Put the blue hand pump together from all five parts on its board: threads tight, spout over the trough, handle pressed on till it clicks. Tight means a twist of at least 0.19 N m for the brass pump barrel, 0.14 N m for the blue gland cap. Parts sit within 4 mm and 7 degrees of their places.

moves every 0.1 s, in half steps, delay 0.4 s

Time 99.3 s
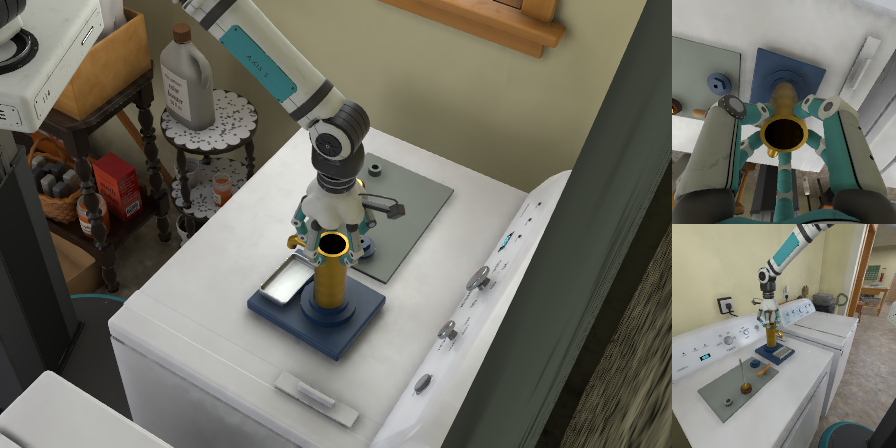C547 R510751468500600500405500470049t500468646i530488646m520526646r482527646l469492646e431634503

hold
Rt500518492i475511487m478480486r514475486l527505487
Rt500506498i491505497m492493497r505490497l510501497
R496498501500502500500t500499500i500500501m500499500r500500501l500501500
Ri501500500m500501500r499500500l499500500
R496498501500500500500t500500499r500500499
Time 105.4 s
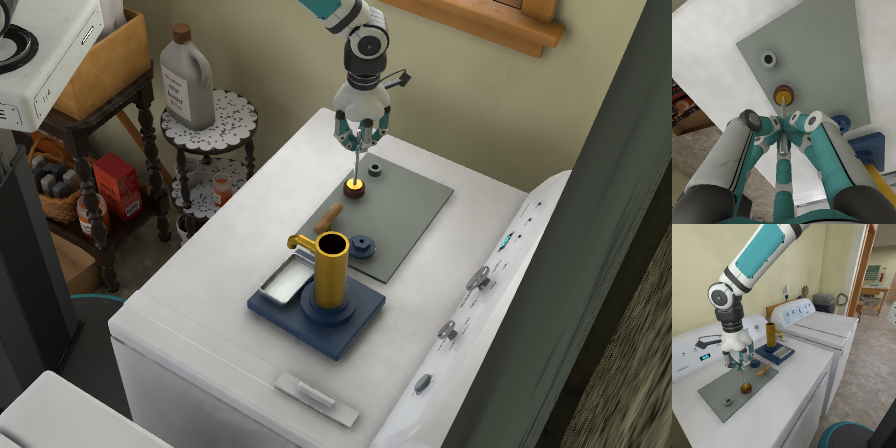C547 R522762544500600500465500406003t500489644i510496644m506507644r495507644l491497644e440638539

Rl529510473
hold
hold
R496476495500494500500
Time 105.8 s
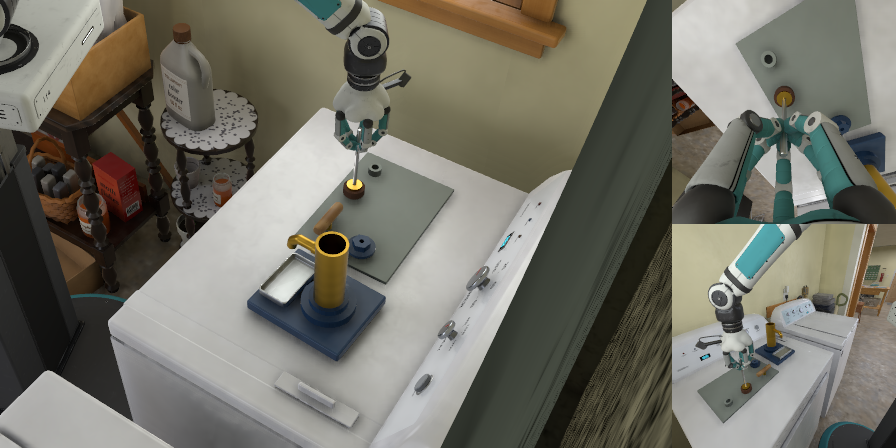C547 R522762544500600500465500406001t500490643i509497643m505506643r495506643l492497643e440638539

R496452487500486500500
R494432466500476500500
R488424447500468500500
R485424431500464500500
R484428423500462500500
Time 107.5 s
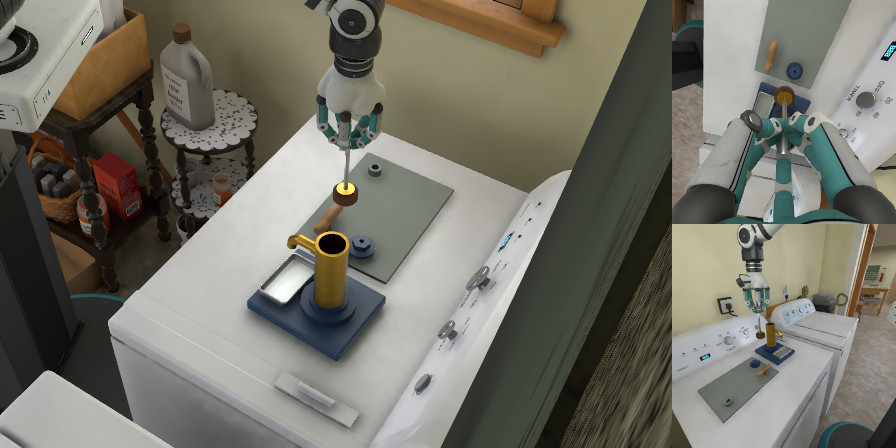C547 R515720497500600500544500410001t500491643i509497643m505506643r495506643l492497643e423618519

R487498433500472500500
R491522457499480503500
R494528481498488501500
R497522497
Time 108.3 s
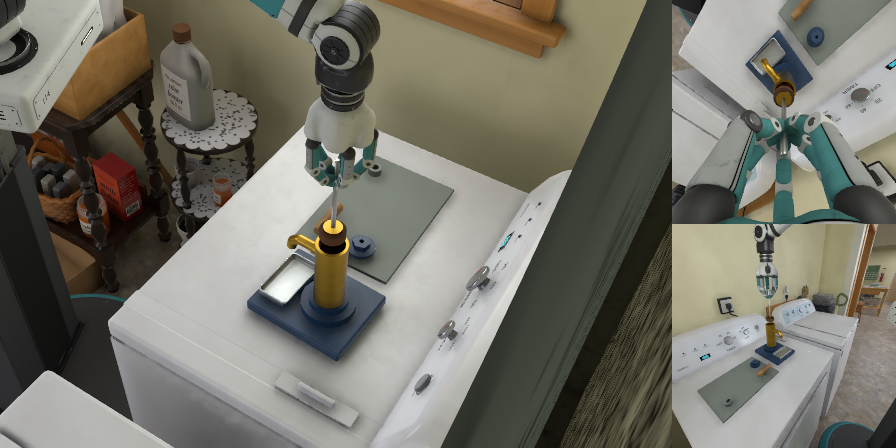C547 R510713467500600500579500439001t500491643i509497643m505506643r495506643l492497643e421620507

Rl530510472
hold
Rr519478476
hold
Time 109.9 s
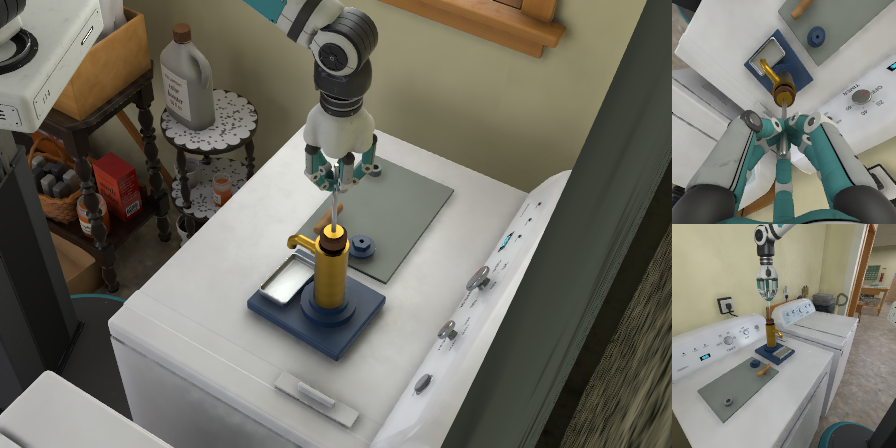C547 R510714468500600500579500439001t500491643i509497643m505506643r495506643l492497643e421620508

R496506501
R497504499
R497506499
hold
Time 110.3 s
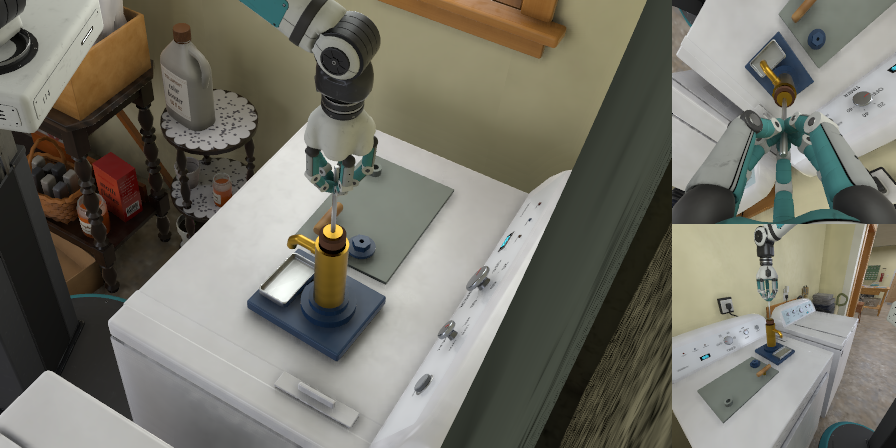C547 R510715468499600502579502439001t500491643i509497643m505506643r495506643l492497643e422621507

R496500501
hold
hold
hold
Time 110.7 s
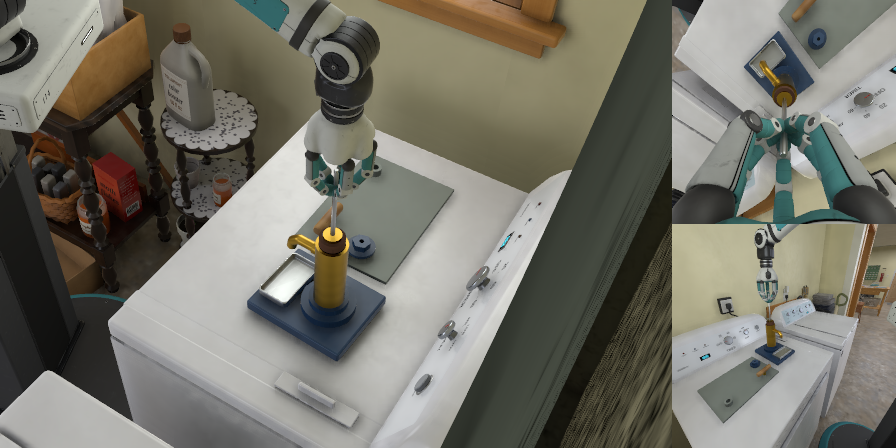C547 R510717468499600502579502439001t500491643i509497643m505506643r495506643l492497643e422622507

R497514499i469508471r519479477
R497532499
R498548501
R498558501
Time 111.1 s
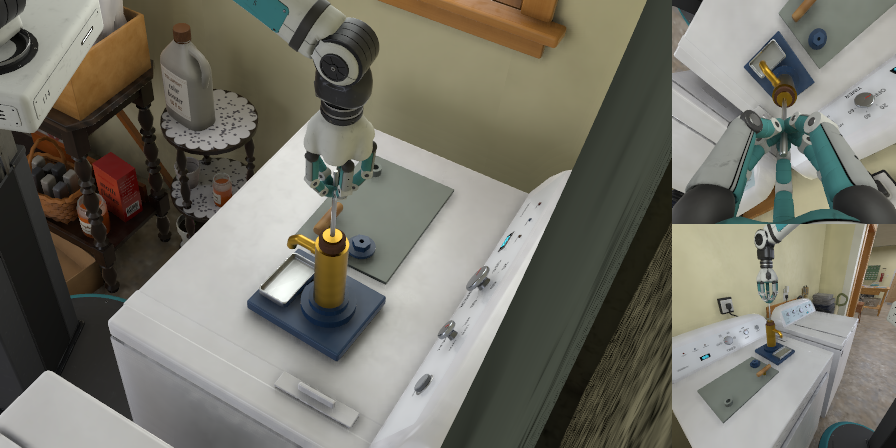C547 R510718468499600502579502439001t500491643i509497643m505506643r495506643l492497643e422621507

R496564501
R497562499
R497558499
R497552499
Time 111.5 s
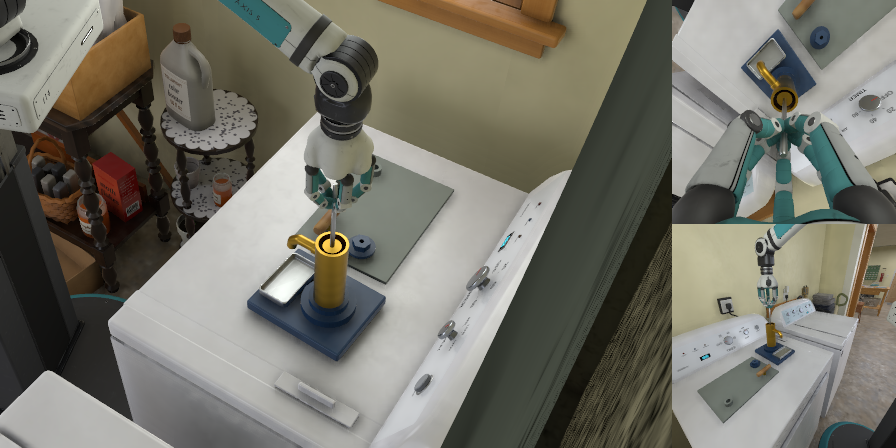C547 R510728468499600502579502439001t500491643i509497643m505506643r495506643l492497643e425625506

R496538501
R496524501
R498510501
R498502501
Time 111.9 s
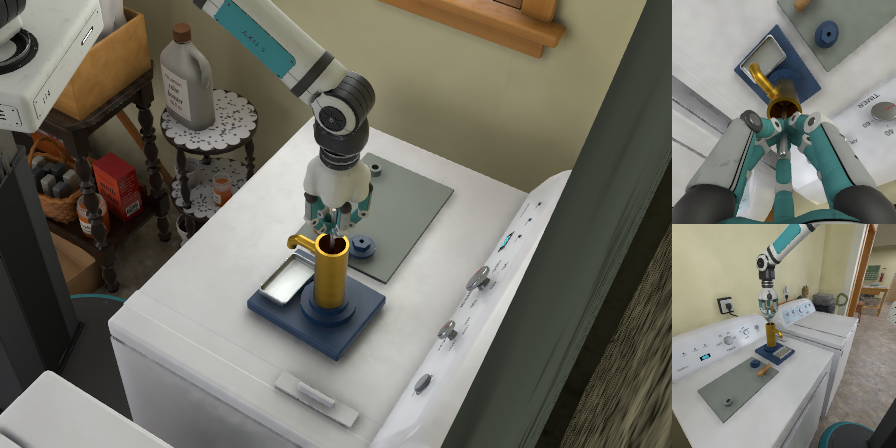C547 R510740468499600502579502439001t500491643i509497643m505506643r495506643l492497643e428629504

hold
hold
R497498499500498500500t500510494i482505487m490487489r511489490l517505488
Rt500501500i499500500m500499500r500499500l501500500
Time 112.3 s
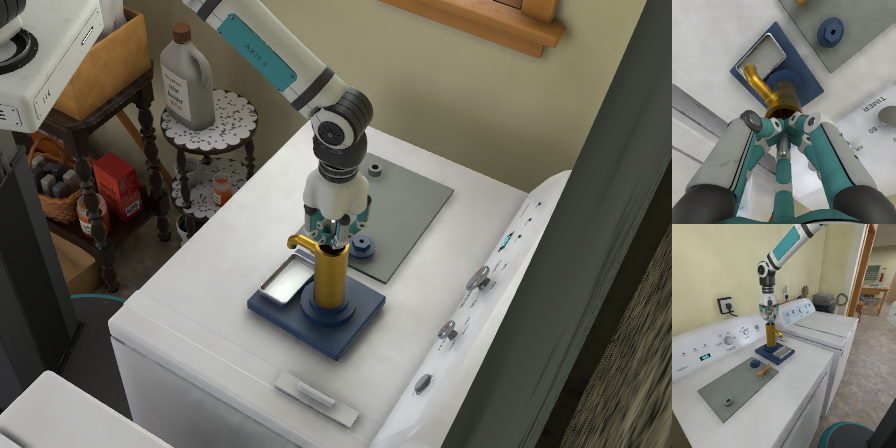C547 R510745468499600502579502439001t500491643i509497643m505506643r495506643l492497643e430631503

R498496501500498500500t500499500i501500500m501500500r499500500l499500500
R496498501500496500500m500500499r499500499
Rt500500499i500500499m500500499r500500499l500500499
R497496499500496500500t500499499i500500499m500501499r500500499l500500499
R498478501t500495500i504498500m503504500r497504500l495499500
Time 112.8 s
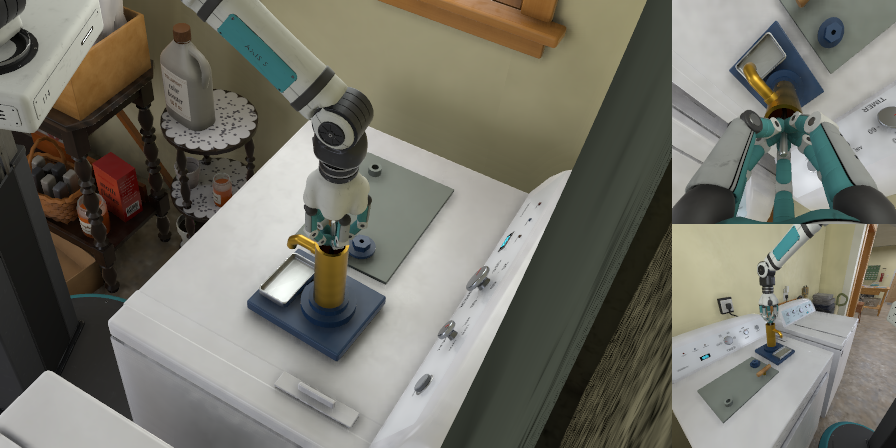C547 R510745468499600501580502440002t500490644i510497644m506507643r495507643l491497644e430632503

R498458501t500488501i511496501m507511501r492511501l487496501
R498432501499502498500t500484502i517494502m510514503r490514503l484495502
R500422506500504500500t500485502i516495502m510514503r490514503l484495502
R511442536500508500500t500487502i514496502m509512502r491512502l486495502
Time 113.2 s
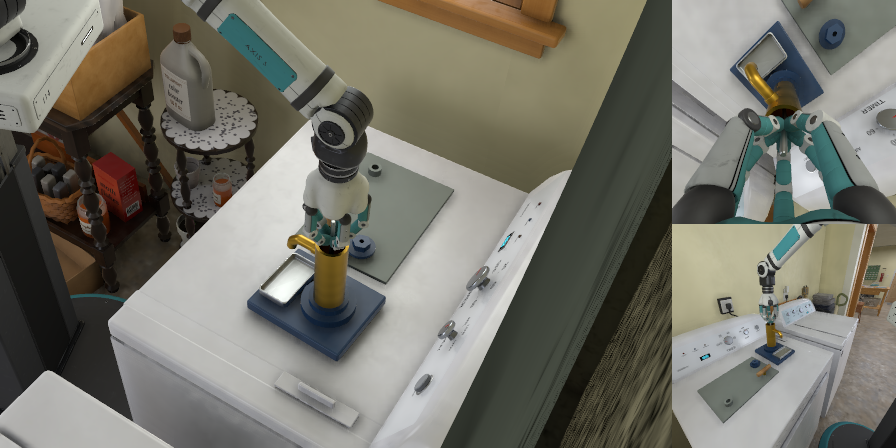C547 R510745468499600501581502442006t500488644i511496644m507508643r494508643l490496644e430632503

R525478568500512500500r494508501
R534514582500516500500
R534540584500516500500
R531554578500516500500r500501500
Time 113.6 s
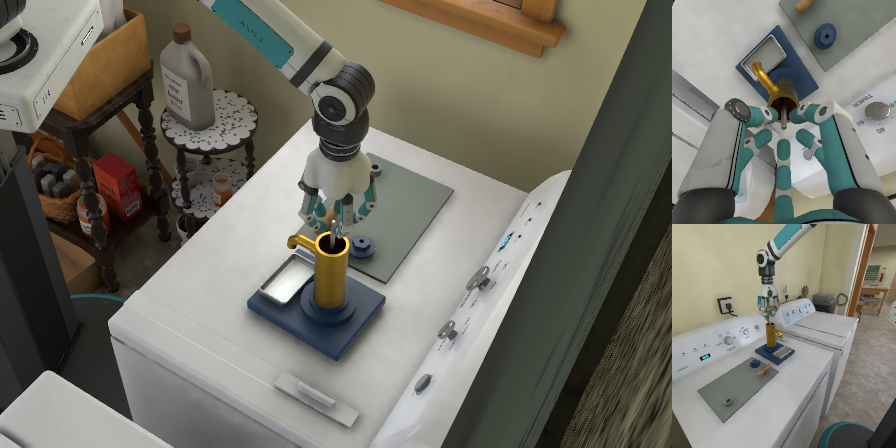C547 R510732468499600501581501441037t500472645i526491645m516521645r485521645l475492645e426626505

R527560573499516498500r500501500
R524570564499516498500
R519580555500516500500
R515588541500516500500
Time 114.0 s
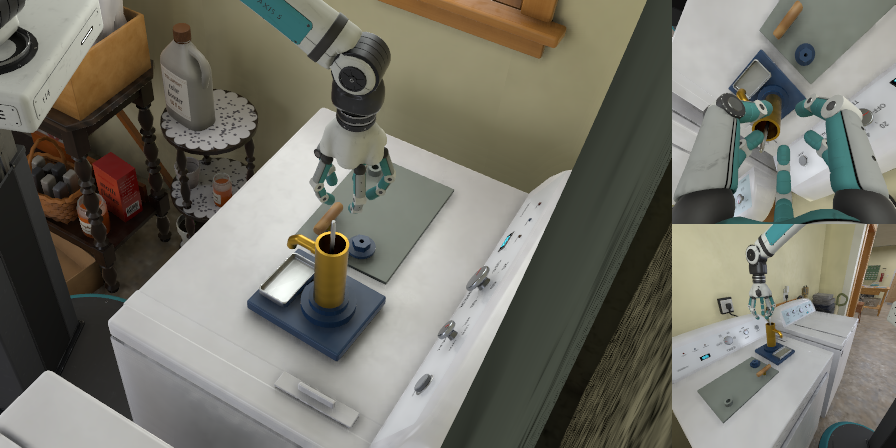C547 R518735486499600501573501432055t500464647i534489646m521529646r479528646l466489647e431629514

R512592532499514498500
R507588523501514497500
R503582516501514497500
R500568506499512498500
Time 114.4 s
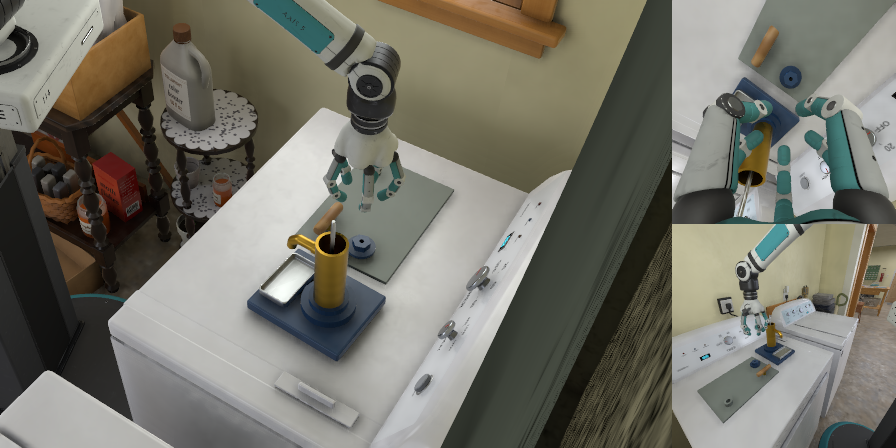C547 R523752500499600500564501423055t500464647i534489646m521529646r479529647l466489647e439638518

R498554501499508498500
R497536499499504498500
R497524499499502498500
R497512499
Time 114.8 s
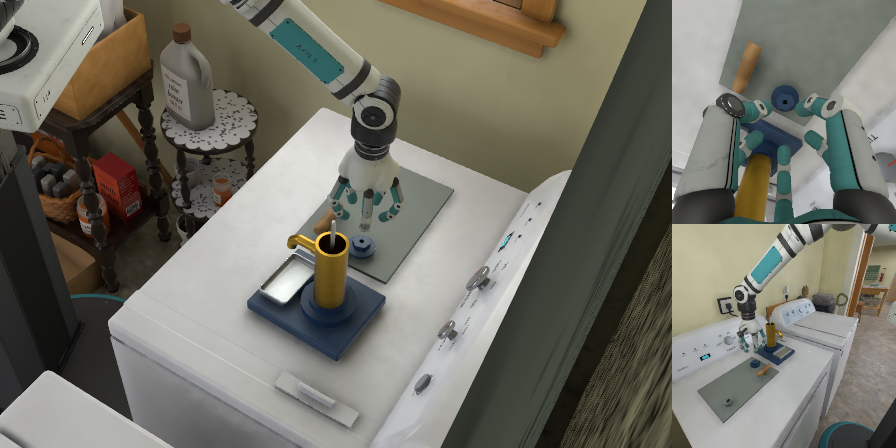C547 R525771505499600500555501417055t500464647i534489646m521529646r479529647l466489647e444649519

hold
hold
R497498499
hold
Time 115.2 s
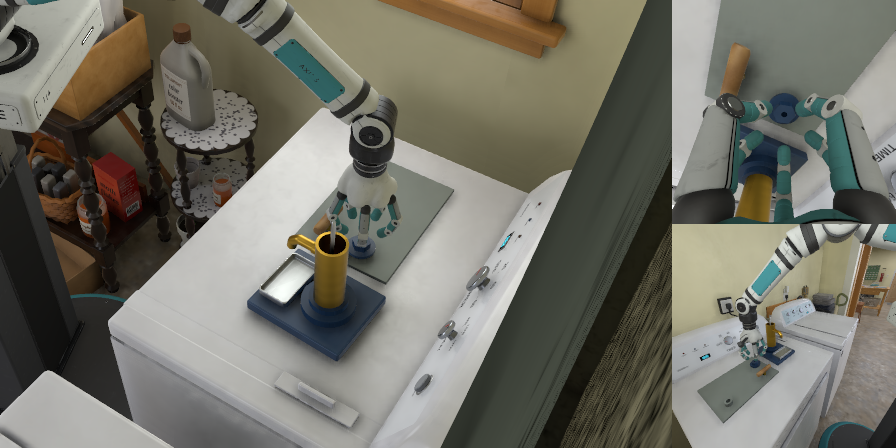C547 R525779505500600500553500415055t500464647i534489646m521529646r479529647l466489647e446653519

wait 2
R497518499t500504500i497501500m498498500r502497500l503501500
R497538499t500505500i496501500m497497500r503496500l505502500
R497544499
R499534498t500503499i497501499m498498499r502497499l503501499
R497518499t500510496i487504495m493490495r508489495l512504495
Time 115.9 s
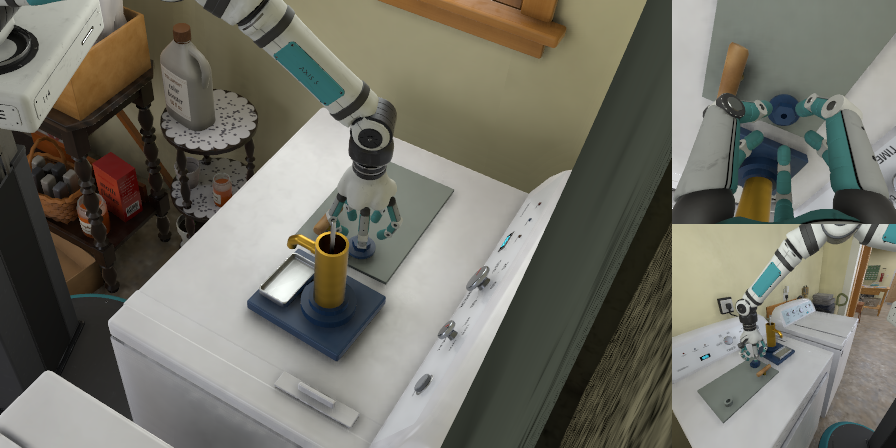C547 R525779505500600500553500415055t500464647i534489646m521529646r479529647l466489647e446653519

Rt500501500i499500500m499499500r500499500l501500500
Rt500504499i495501499m497496499r503496498l506502498
Rt500495502i505498503m503504503r497505503l495498503
Rt500499501i502499502m502502502r499502502l498499502
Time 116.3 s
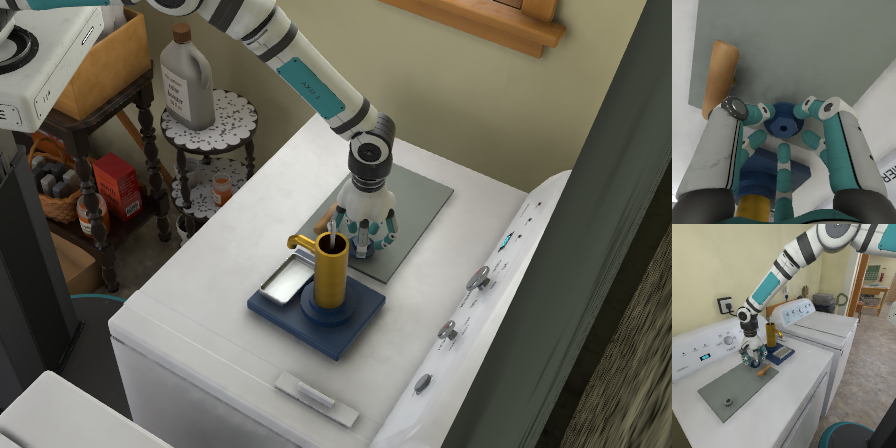C547 R525788505500600500553500415045t500470646i530491646m518525646r482525646l471491646e448660518

R497500499t500502501i499501502m500499502r501499502l501500502
Rt500507500i494502500m497495500l504502500
Rt500504500i495502500m496495500r503496500l505502500
Rt500504500i495502500m497496500r503495500l505502500
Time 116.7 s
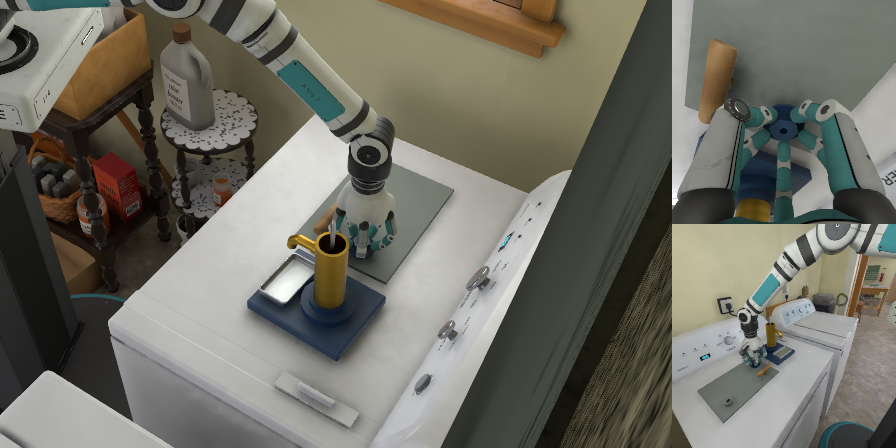C547 R525788505500600500553500415037t500473645i525492645m516522645r485521645l475492645e448660518

R497498499t500499500i496501500m497496500r503495500l501500500
Rt500505498i493502497m496494497r504494497l508503496
Rt500515492i480507487m488483488r513482487l522507487
Rt500521489i474509482m485479483r516478482l528509482
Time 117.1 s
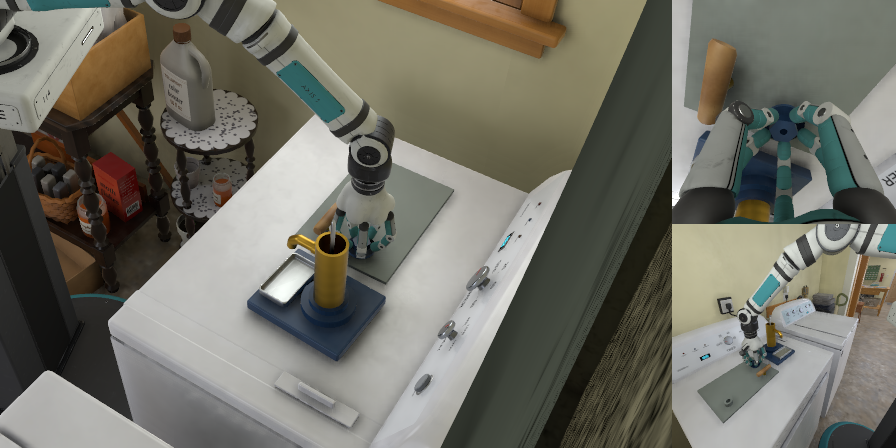C547 R525788505500600500553500415032t500476647i522493647m514519647r486520647l476492647e448660518

Rt500520489m485480484l528509482
Rr515478483
hold
hold
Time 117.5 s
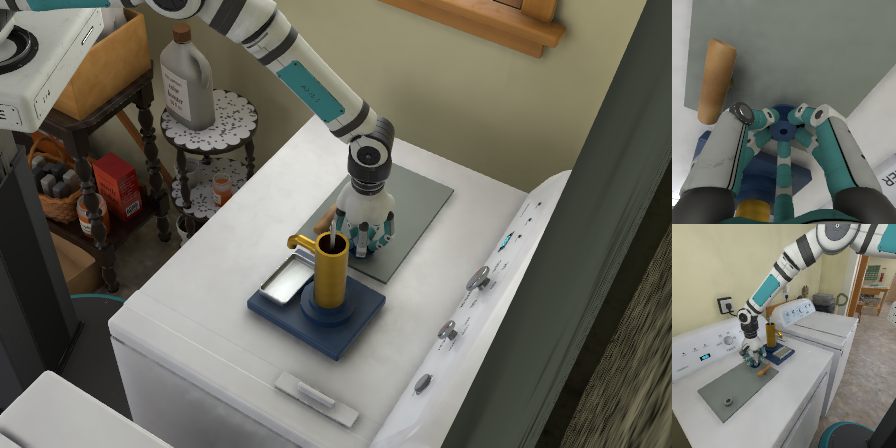C547 R525788504500600500553500415027t500477646i520493646m513517646r487518647l478493647e448660518

hold
R497478499500494500500
R497454497500488500500
R495430489500482500500t500520488i474508482m484479483r515476481l530509480
R490414480500474500500
R487402473502468499500t500523486i471509479m482477480r517473478l533510477
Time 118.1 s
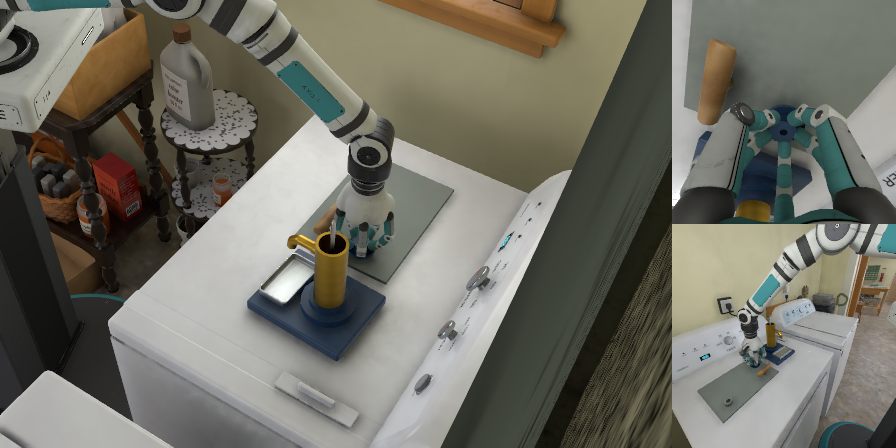C547 R525788505500600500553500415026t500478646i519494645m512516645r488518646l478493646e448659518

R483400466501466502500t500525483i468510475m480474477r519471474l536511473
R481402460500466500500t500526482i466511474m480473475r520469472l537512471
R480406456500466500500
R477406455501466502500t500526483i467510474r519469472
